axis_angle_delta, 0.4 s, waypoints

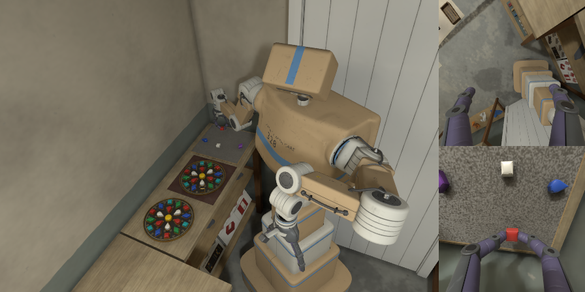R -26 -699 821, -1 0 -100, 60 -80 0, 16, tips 0 -16 146, 0 16 147. L 312 263 1110, 0 0 -100, 0 -100 0, 126, tips 0 75 146, 0 -74 147. Base. Camera 662 647 2001, -33 -68 -66, -84 52 -12

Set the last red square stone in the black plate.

right position: 11.9 11.2 0.1; rotation: 0.02 -0.05 1.00 8.2; gripper: 0.2; thumb: 0.0 1.0 -0.4; index: 0.0 -1.6 -0.6
left position: 0.0 0.1 0.0; rotation: -0.93 -0.37 0.00 0.1
base: 0.0 0.0 0.0
